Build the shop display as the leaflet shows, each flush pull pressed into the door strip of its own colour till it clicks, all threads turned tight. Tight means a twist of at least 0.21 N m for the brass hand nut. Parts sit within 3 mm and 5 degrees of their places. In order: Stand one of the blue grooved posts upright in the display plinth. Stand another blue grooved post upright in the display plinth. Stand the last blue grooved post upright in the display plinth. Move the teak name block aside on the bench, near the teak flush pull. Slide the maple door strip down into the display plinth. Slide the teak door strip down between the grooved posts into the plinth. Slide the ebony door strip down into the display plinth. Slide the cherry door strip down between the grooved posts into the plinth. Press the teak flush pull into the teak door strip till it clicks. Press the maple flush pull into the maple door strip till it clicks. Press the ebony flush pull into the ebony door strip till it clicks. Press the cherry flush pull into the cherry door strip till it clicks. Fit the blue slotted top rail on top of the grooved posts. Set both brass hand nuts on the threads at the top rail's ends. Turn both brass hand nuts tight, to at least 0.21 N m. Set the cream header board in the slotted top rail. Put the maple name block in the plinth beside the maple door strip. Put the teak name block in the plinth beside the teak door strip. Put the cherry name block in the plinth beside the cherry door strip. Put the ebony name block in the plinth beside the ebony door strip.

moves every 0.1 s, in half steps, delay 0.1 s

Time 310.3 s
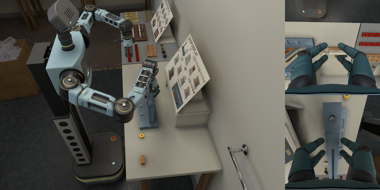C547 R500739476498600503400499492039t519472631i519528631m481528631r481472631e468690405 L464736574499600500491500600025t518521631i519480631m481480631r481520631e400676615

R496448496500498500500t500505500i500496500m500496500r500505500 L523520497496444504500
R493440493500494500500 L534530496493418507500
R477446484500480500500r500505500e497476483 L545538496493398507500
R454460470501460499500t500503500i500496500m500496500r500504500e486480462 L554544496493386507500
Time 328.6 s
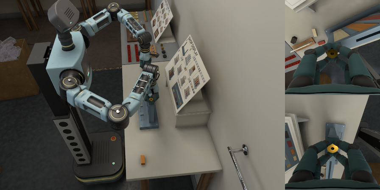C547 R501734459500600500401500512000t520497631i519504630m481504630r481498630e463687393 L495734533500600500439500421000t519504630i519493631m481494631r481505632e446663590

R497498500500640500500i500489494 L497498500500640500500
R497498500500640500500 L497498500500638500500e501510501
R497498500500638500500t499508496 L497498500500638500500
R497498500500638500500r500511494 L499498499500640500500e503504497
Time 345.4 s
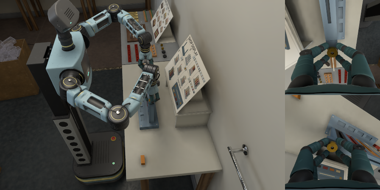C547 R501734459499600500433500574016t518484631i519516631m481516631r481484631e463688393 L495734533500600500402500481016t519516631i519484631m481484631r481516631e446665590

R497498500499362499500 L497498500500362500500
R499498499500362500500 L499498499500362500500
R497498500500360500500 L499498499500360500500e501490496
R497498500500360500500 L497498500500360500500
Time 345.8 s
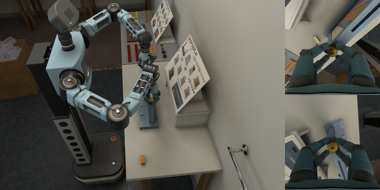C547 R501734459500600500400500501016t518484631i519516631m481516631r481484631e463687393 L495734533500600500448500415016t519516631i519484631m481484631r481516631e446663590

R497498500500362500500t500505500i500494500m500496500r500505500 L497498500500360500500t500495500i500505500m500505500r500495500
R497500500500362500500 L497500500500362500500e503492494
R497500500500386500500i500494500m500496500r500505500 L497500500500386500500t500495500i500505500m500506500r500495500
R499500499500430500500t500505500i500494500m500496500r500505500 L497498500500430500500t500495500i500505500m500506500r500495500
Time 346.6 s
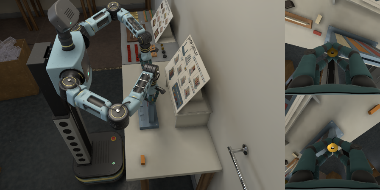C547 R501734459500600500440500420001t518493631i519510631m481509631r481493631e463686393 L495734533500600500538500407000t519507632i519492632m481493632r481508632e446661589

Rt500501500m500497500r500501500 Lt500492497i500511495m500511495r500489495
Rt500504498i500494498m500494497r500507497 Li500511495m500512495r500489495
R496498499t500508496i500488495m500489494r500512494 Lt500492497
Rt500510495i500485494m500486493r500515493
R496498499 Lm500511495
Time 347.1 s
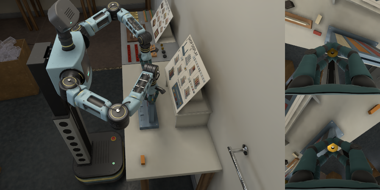C547 R501734459500600500440500420000t519497630i519506630m481504630r481497630e463686393 L495734533500600500537500407000t519506631i519494631m481495632r481506631e446662589

Ri500490495m500490495
hold
hold
R496498499500546500500 L496498499501546499500
R496498499500592500500t499504498i500493497m500493497r500510495e501498501 L496498499501592499500e503502497
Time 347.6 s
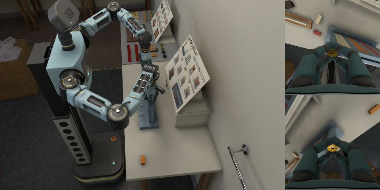C547 R501734459500600500435500424000t520498629i519505629m481503629r481497630e463686393 L495734533500600500532500405000t519505631i519494631m481496631r481505631e446662589

R496498499500626500500 L496498499500628500500i500511495r500490495
R496498499499636499500t499505498i500492496m500491496r500510495 L497498500500638500500t499494497i500511495m500510495r500490495
R496498499499638499500t499506497r500511494 L497498500500640500500t499494497i500512494m500511494r500488494
R496498499500640500500i500491496 L496498499499640499500t499494497i500513494e503510500
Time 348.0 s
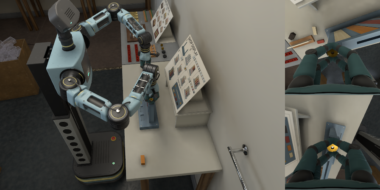C547 R501734459500600499400500501000t520498630i519505629m481503630r481497630e463687393 L495734533500600500447500415000t519502630i519495631m481498630r481504631e446663590

R496498499500640500500 L496498499500638500500t499494497m500511494
R496498499500640500500 L496498499500638500500
R496498499500638500500e502504504 L496498499500638500500e503506497
R496498499500638500500 L496498499500640500500
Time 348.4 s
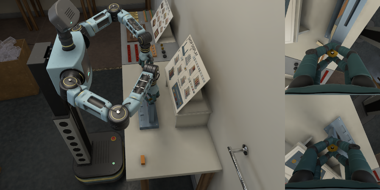C547 R501734459500600500426500568000t520497630i519504630m481503630r481497630e463688393 L495734533500600500404500472000t519501630i519495631m481498630r481504630e446665590

R496498499500638500500 L496496499500640500500
R496498499500640500500 L496496499500640500500
R496498499500640500500m500490495 L496498499500640500500i500513493r500488494e503510500
R496498499500638500500 L496498499500638500500
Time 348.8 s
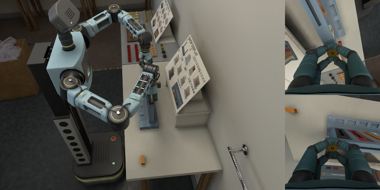C547 R501734459499600500500500600000t520498630i519504630m481504630r481498630e463689393 L495734533500600500415500552000t519501630i519495631m481498630r481504631e446666591

R497496500500638500500 L496498499500638500500e504502496
R496496502500638500500e502506504 L496498499500638500500
R496498502501640499500 L496496499500640500500
R497498500501640499500 L496496499500640500500
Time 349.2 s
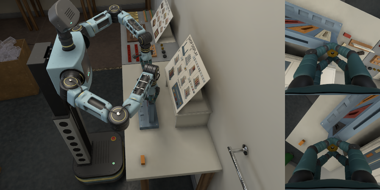C547 R501734459500600500580500559000t520498630i519504630m481503630r481498630e463690393 L495734533500600500491500600000t519501630i519495631m481499630r481505631e446667591

R497496500500640500500 L496496499500640500500e504504496
R497496500500638500500e502504504 L496498499500640500500
R497496500500638500500 L497498500500640500500
R497496500500638500500 L497496500500640500500
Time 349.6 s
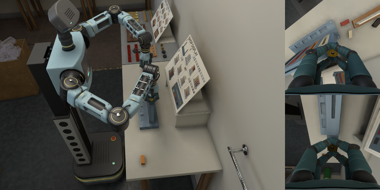C547 R501734459500600500598500481000t520496630i519504630m481506631r481499629e463692394 L495734533499600500568500573000t519501629i519494631m481499630r481507632e446668591

R497498500500640500500 L497498500501638499500
R497500500500640500500t499506497i500495497m500490495r500505497 L497498500501638499500e503504497
R497500500499640499500e500508503 L497498500501640499500t499498499i500512495m500507497r500487494
R497500500499640499500t499508497i500494497m500487494r500505498 L499500501500640500500t499498499i500514493m500508496r500485493
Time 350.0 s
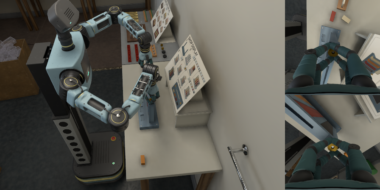C547 R501734459500600500552500415000t519493631i519504629m481512633r481503626e463694394 L494734533500600501600500500000t520499628i519490633m481498630r481509632e446669591

R499500499500640500500t499510496i500493496m500484493r500504498 L500500500500640500500i500515494m500507497
R497502500500624500500m500482492r500503499 L503500500500624500500i500516493m500506496r500487494
R497502500500548500500t499501498i500500499m500489495r500495502 L500500500500548500500t499504501i500508496m500499499r500494496e501500499
R496504502500460500500t499489500i500512501m500503497r500480505 L499500499499460499500t499518503i500493499m500485502r500507499
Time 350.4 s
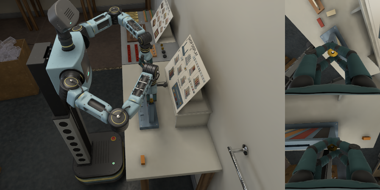C547 R501733459500600500499500400000t519494631i519505629m481512633r481503626e463695395 L495734533500600501585500447000t520499628i519490633m481500629r481510632e446670591

R496504499500392500500t500480500i500521502m500513498r500472505 L499500499500394500500t499527503i500485498m500474502r500515498
R497504500500366500500t500481501i500522502m500514499r500470505e501486496 L499500499500368500500t499527503i500484499m500473502r500515499e503496497
R499502499500360500500t500487500i500520501r500478502 L499500499500362500500t499520501m500478501
R497498500500362500500t500495500i500508500r500491500 L497498500500362500500t499506500m500491500
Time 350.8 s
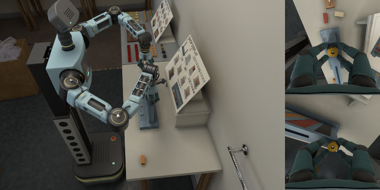C547 R501734459500600500561500421034t519475631i519525631m481524631r481476631e463693394 L495734533500600501600500510034t519526631i519476631m481476631r481523631e446669591

R496498499500362500500i500502500m500502500r500498500 L496500502500362500500t499500500m500498500e503492494
R497498500500370500500i500498500 L497498500500368500500
R499498499500408500500 L497498500500408500500t500498500
R499498499500452500500r500501500 L499498499500452500500m500501500
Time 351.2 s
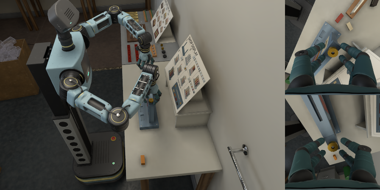C547 R501734459500600500599500488037t519474631i519527631m481526631r481473631e463692394 L495734533500600501563500578036t518526631i519474631m481473631r481526631e446668591

hold
hold
hold
R495500482 L513500490
R494500466t500505500i500496500m500495500r500505500 L525500480t500495500i500506500m500505500r500495500
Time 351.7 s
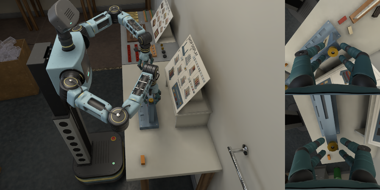C547 R501734458500600500600500491036t519474631i519526631m481526631r481474631e462692393 L495734533500600501560500580036t518526631i519474631m481474631r481526631e446668590

R495500468 L524500478
R497500480t500505500i500496500m500495500r500505500 Lt500495500m500505500r500495500
Rt500505500i500496500m500495500r500505500 Lt500495500i500506500m500505500r500495500
R496498502500500500500t500505500i500496500m500495500r500505500 Lt500499500i500506500m500505500r500495500
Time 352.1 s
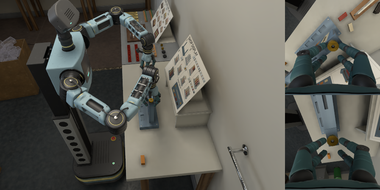C547 R501734454500600500600500491028t519479631i519523631m481521631r481478631e460692390 L499734530499600501560500580027t518522631i519479631m481478631r481521631e449668587

Rt500505500i500496500m500495500r500505500 Lm500505500r500495500
Rt500500499i500501500m500495500r500505500 Lt500501500i500501500m500505500r500495500
Rt500499500m500495500r500505500 Lm500505500r500495500
Rm500495500r500505500 Li500500499m500505500r500495500
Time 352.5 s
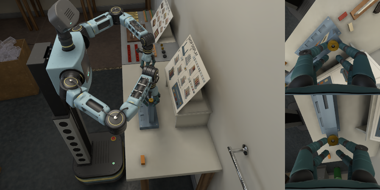C547 R500734454500600500600500491024t519481631i519522631m481516631r481484631e460692390 L499734530500600501560500580025t518522632i519481632m481484631r481515631e449668587

Rm500495500r500505500 Lm500505500r500495500
Rm500495500r500505500 Lm500505500r500495500
Rm500495500r500505500 Lm500505500r500495500
Rm500495500r500505500 Lm500505500r500495500
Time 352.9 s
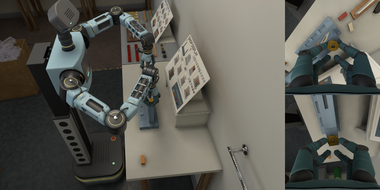C547 R500734454500600500600500491026t519480631i519522631m481510631r481489631e460692390 L499734530500600501560500580026t518522632i519481631m481489631r481510631e449668587

Rm500495500r500505500 Lm500505500r500495500
Rt500508498i500490498m500490496r500509496 Lm500505500
Rt500522490i500469486m500472481r500528482 Lt500485495i500521492m500519490r500481489
Rt500502499i500498500m500497499r500503499 Lt500471486i500539476m500535472r500464471
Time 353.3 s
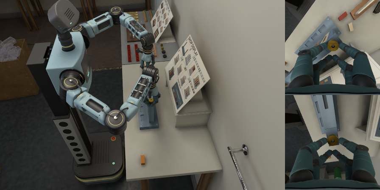C547 R500734454500600500600500491021t519483631i519520631m481505631r481494630e460692390 L499734530500600501560500580023t518521631i519482631m481494631r481506631e449668587

Rt500515494i500478491m500477487r500522487 Lt500464478i500548461m500543456r500456455
Rt500527486i500461476m500463470r500538470
Rt500535478i500452463m500455455r500545455 Lt500466479i500547460m500542457r500457456
R497498500500502500500 L497498500500502500500t500466480
R497498500500512500500e501494501 L496498499500512500500
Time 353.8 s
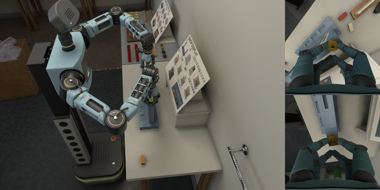C547 R500734454500600500600500491019t518484630i519519630m481504630r481495630e460692390 L499735530500600500560500580019t519518630i519483631m481496630r481504630e449668587

R494498500500524500500i500453463 L494498497500524500500
R494498500500532500500 L493498496500532500500
R493498502500534500500 L493498496500536500500
R493498502500536500500 L493498496501536499500
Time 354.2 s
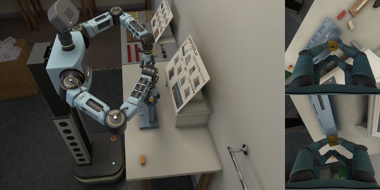C547 R500734455500600500597500476019t518484630i519519630m481504630r481495630e460692390 L498734529499600500572500570019t520519630i519483631m481496630r481504630e449669587

R492498500500536500500 L493498496501534499500
R494498500500526500500 L493498499501524499500
L494498500500514500500
hold
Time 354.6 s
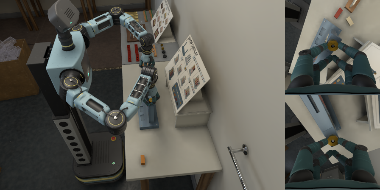C547 R499734455500600500593500462019t517484630i519519630m481504630r481495630e460692390 L498734529500600500581500558019t520519630i519483631m481496630r481504630e449669587

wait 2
Rt501518492i500471486m500473482r500527482 Lt499481492i501529485m500526482r500473482
Rt500499500i500499500m500501500r500501500 Lt500501500i500501500m500501500r500501500
Rt500498500i500502500m500502500r500498500 L497498500t500502500i500498500m500498500r500502500
Rt500496500i500504500m500504500r500496500 Lt500504500i500496500m500496500r500504500
Rt501490500i500510500m500515500r500484500 Lt499510500i500490500m500484500r500515500
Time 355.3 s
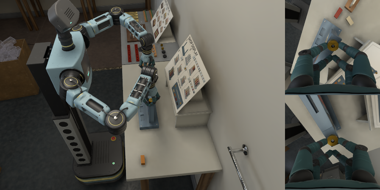C547 R499734455500600500592500461024t517481630i519521631m481507631r481493631e460692390 L498734529500600500582500558025t520522630i519481631m481493631r481507631e449669587

Rt501487500i500513500m500519500r500481500 Lt499512500i500488499m500481500r500519500
Rt501492501i500508500m500517500 Lt499508501i500493500
R497500500t501500501i500501500r500490500 Lt499499501i500498500m500490500
Ri500496500 Lt499495501i500502500
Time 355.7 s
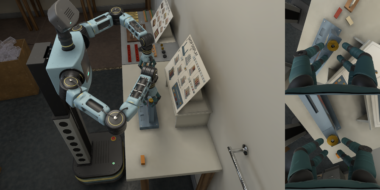C547 R499734455500600500592500461046t518470631i519531631m481524631r481476631e460692390 L498734529500600500582500557045t519532631i519471631m481476631r481524631e449669587

Lr500502500
Li500501500
hold
hold
hold
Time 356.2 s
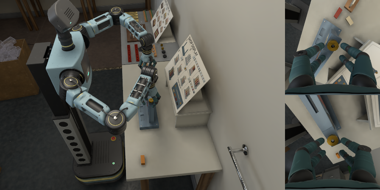C547 R499734455500600500592500461038t519473631i519528631m481527631r481473631e460692390 L498734529500600500582500557038t518527631i519473631m481473631r481527631e449669587

hold
R497498500
R497486500 L497484500t500494500i500504500m500505500r500495500
R497462500 L497460500
R496436496501494499500 L496436507500492500500i500504500r500495500
R493418487501480496500e503454489 L493424519500476500500i500501500m500501500r500498500e486464509
R488420472501458496500e491448475 L487434540499450501500t500494498i500509498m500508498r500491498
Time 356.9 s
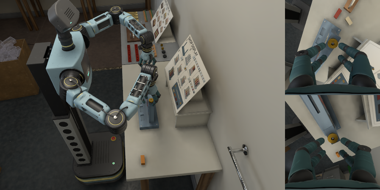C547 R499727454500600501593500463038t519473631i519527631m481527631r481473631e461689389 L498727529500600500581500559029t518521631i519476631m481478631r481522631e448666588

R484434457500432494500e478454462 L483460561497422503500t500500499i500502500m500501500r500499500
R476458441498412496500 L480494578496402504500t500501500
R473484433497398494500 L482524588496388504500
R467508427496392496500 L484548592494384503500i500499501
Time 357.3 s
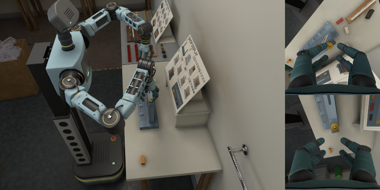C547 R496717447504600502600496502038t519473631i519527631m481527631r481473631e455682381 L495722540499600498546502589025t518520631i519479630m481480631r481520631e440664596

R464524424494390497500 L485564594494382503500
R460534423493390499500 L486572592496382502500
R457542423493390502500 L489580592497380500500e447526538
R454548423493390504500 L494586593499380499500
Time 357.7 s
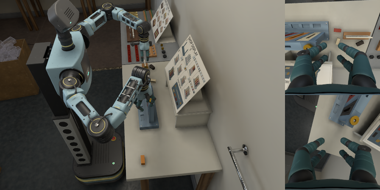C547 R491721434505600502578495563038t519473631i519527631m481527631r481473631e442683371 L493733556500600494477506597026t518521631i519479631m481479631r481520631e430670605

R452550423494392506500 L498588595497380497500
R452550429494398506500 L499590596496382493500
R455546437496408504500 L499590599496384490500
R459538450497424506500 L499586596497392489500
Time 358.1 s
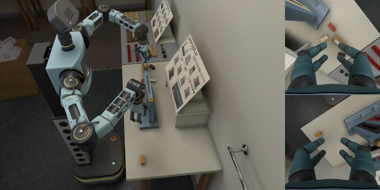C547 R483730421502600501525499597038t519473631i519527631m481527631r481473631e428681364 L493748572506600494419509557026t518521631i519479631m481479631r481521631e422675609

R468528461497442506500 L501576589498404487500
R477518475499462504500 L502562574500422489500
R488510486499480501500 L501548557498440490500e490508504
L501530537498460493500
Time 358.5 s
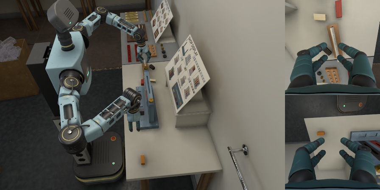C547 R478735414499600500492500600038t519473631i519527631m481527631r481473631e422679362 L493761587514599499401515506026t518521631i519479631m481479631r481521631e417679611

R497500497 L500514520
hold
hold
L499498499501500499500
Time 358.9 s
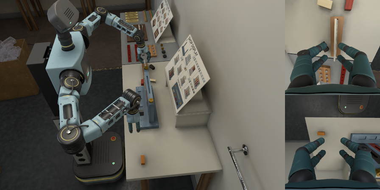C547 R477735414499600500490500600038t519473631i519527631m481527631r481473631e422679362 L493764591517599500402517493026t518521631i519479631m481479631r481521631e417679611

hold
hold
hold
hold
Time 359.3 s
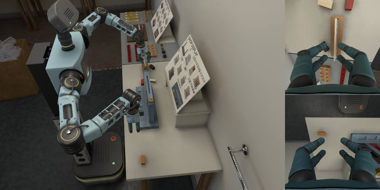C547 R478735414499600500490500600038t519473631i519527631m481527631r481473631e422679362 L493764591517598501402517493026t518521631i519479631m481479631r481521631e417679611

L497512500
L497526500
L497546500
L497558500503500500500
L497562500
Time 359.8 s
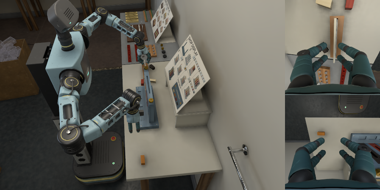C547 R477735414499600500490500600038t519473631i519527631m481527631r481473631e422679362 L493769591517599501402517493026t518521631i519479631m481479631r481521631e419681610

L497556500
L497544500
L497532500
L497518500
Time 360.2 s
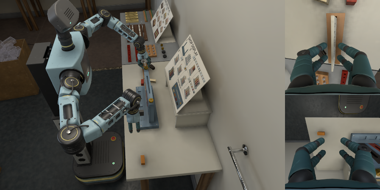C547 R478735414499600500490500600038t519473631i519527631m481527631r481473631e422679362 L493779591517599502402517493026t518521631i519479631m481479631r481521631e422684609

hold
hold
Lt500495500i500505500m500504500r500495500
hold
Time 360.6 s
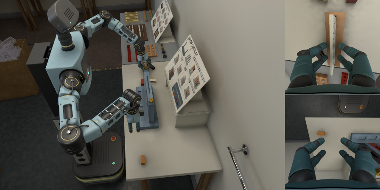C547 R477735414499600500490500600038t519473631i519527631m481527631r481473631e422679362 L493781591517599502402517493026t518521631i519479631m481479631r481521631e422684608

Lt500495500i500506500m500504500
Lt500495500i500506500m500504500r500495500
Lt500495500i500505500m500504500r500495500
Lt500495500i500506500m500504500r500495500
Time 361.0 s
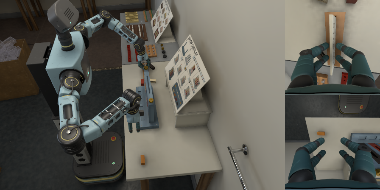C547 R477735414499600500490500600038t519473631i519527631m481527631r481473631e422679362 L493781591517598502402517493013t518515631i519485631m481484631r481515631e422684609

Lt500495500i500506500m500504500r500495500
Lt500495500i500506500m500504500r500495500
Lt500495500i500506500m500504500r500495500
Lt500500499i500501499m500504500r500499500
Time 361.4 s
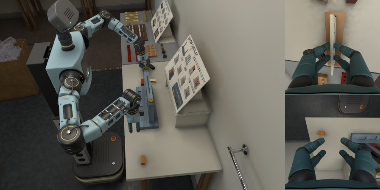C547 R477735414499600500490500600038t519473631i519527631m481527631r481473631e422679362 L493781591517598502402517493003t518509631i519490632m481488631r481510631e422684609

Lt500501500m500502501r500501500
Lt500491496i500515493m500511495r500488494
Lt500483492i500526487m500521489r500476487
Lt500477488i500532480m500528482r500468480
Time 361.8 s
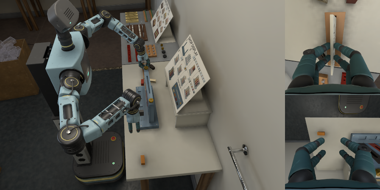C547 R478735414499600500490500600038t519473631i519527631m481527631r481473631e422679362 L493781591517599502402517493001t518509631i519491631m481491631r481509631e422684609

Lt500479488r500470481
Li500531480
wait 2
L499478499
L499456499
